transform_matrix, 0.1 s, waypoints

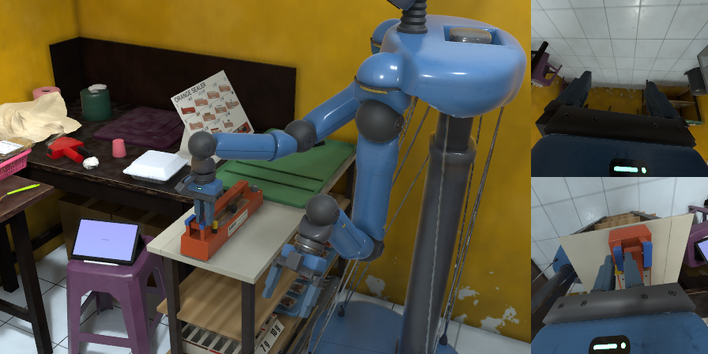R 525 262 126, 0 1 -100, 98 -18 0, 20. L 228 544 118, 23 51 -83, -91 41 0, 94. Base. Camera 38 1522 932, 22 -87 -45, -97 -25 2
right matrix: 0.175 0.985 -0.003 0.525 0.985 -0.175 0.005 0.262 0.004 -0.004 -1.000 0.126; gripper: 0.020
left matrix: -0.336 -0.913 0.232 0.228 -0.754 0.408 0.515 0.544 -0.565 -0.002 -0.825 0.118; gripper: 0.094
base: 0.000 0.000 0.000

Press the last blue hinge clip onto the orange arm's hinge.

right matrix: 0.175 0.984 -0.001 0.524 0.984 -0.175 -0.004 0.261 -0.004 0.000 -1.000 0.127
left matrix: -0.347 -0.910 0.227 0.228 -0.752 0.415 0.512 0.543 -0.560 0.007 -0.828 0.118
base: 0.000 0.000 -0.001
